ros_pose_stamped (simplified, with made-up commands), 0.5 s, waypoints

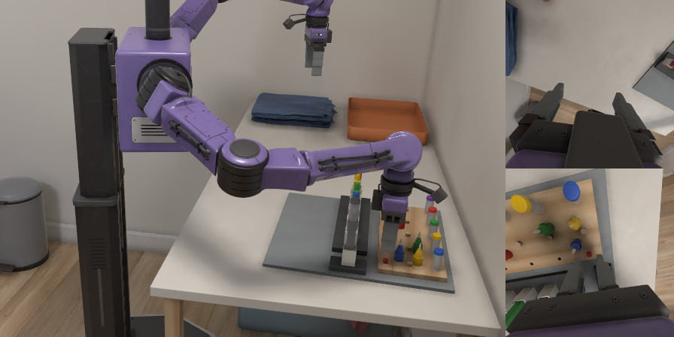R 552 -420 873, 0 1 -100, -32 -95 -1, 26. L 502 241 1102, 0 0 -100, 0 -100 0, 94. Base. Camera 115 -1522 1506, 11 92 -38, 99 -11 4
right_pose: {position: {x: 0.5524, y: -0.4196, z: 0.8735}, orientation: {x: -0.987, y: 0.161, z: 0.002, w: 0.004}}
right_gripper: {position: 0.0265}
left_pose: {position: {x: 0.5015, y: 0.2412, z: 1.1021}, orientation: {x: -1.000, y: 0.000, z: 0.000, w: 0.000}}
left_gripper: {position: 0.0940}
base: {forward: 0.0000, left: 0.0000, turn_left: 0.000}

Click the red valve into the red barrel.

right_pose: {position: {x: 0.5526, y: -0.4174, z: 0.8373}, orientation: {x: -0.988, y: 0.157, z: -0.002, w: -0.001}}
left_pose: {position: {x: 0.5014, y: 0.2414, z: 1.1020}, orientation: {x: -1.000, y: 0.000, z: 0.000, w: 0.000}}
base: {forward: 0.0001, left: 0.0000, turn_left: 0.000}
